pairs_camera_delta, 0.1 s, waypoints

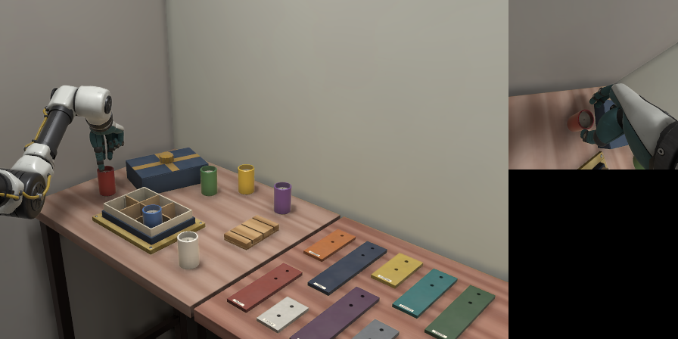R -398 -24 1631, 0 91 42, -4 -42 91, 56, tips 15 12 124, 24 82 126, 6 83 126, -10 41 66, -22 39 59. Base. Camera 758, 0 -91 -42

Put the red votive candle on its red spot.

position x=+0 y=+22 z=+10 rotation rx=+0.1 ry=+0.0 rz=+0.0 grip=+1 thumb thumb_x=+0 thumb_y=+0 thumb_z=+0 index index_x=+0 index_y=-1 index_z=-1 middle middle_x=+0 middle_y=+0 middle_z=+0 ring ring_x=+0 ring_y=+0 ring_z=+0 little little_x=+0 little_y=+0 little_z=+0 | base forward=+0 left=+0 turn_left=+0.0
